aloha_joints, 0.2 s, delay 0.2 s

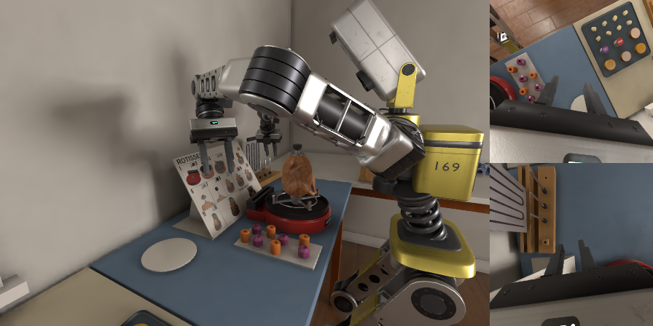R joints 116 27 -119 80 -82 93 -53, 525 -237 204, 4 -38 -92, -99 -15 1, 28. L joints 132 49 -123 90 -66 115 -5, 394 344 289, -32 25 -91, 62 78 0, 48. Torso joints 381. Base. Camera 63 768 435, 51 -83 -24, -86 -51 -3
[2.303, 0.859, -2.143, 1.578, -1.153, 2.009, -0.089, 0.44, 2.023, 0.479, -2.084, 1.400, -1.428, 1.617, -0.931, 0.25, 0.381, 0.000, 0.000, 0.000]

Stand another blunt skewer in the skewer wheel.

[2.303, 0.859, -2.143, 1.578, -1.153, 2.009, -0.089, 0.44, 1.952, 0.637, -2.063, 1.303, -1.540, 1.413, -1.613, 0.25, 0.381, 0.000, 0.000, 0.000]
